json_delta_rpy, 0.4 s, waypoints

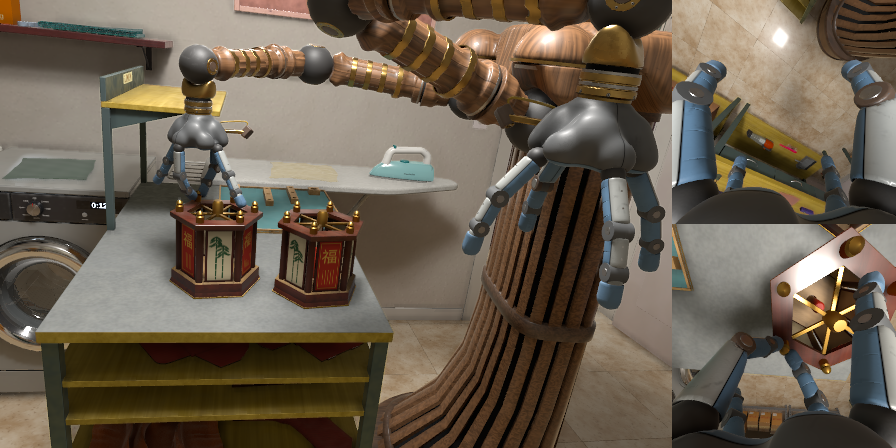R 770 78 193, -1 0 -100, 51 86 0, 10, tips 0 -15 178, 128 0 172, 0 15 178, -127 1 172. L 202 656 340, 0 0 -100, 0 -100 0, 195, tips 0 110 179, 110 0 179, 0 -110 179, -110 0 179. Base. Camera 511 1218 544, -6 -94 -33, -99 2 10

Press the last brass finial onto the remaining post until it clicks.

{"right": {"position": {"x": -1.5, "y": -1.0, "z": -15.0}, "grip": 0.00, "thumb": {"thumb_x": 0.0, "thumb_y": 23.0, "thumb_z": -15.0}, "index": {"index_x": 1.9, "index_y": 0.0, "index_z": -1.9}, "middle": {"middle_x": 0.0, "middle_y": -32.2, "middle_z": -23.2}, "ring": {"ring_x": -2.9, "ring_y": -1.0, "ring_z": -2.0}}, "left": {"position": {"x": -0.3, "y": -0.1, "z": 0.1}}, "base": {"forward": -0.1, "left": 0.0, "turn_left": 0.0}}
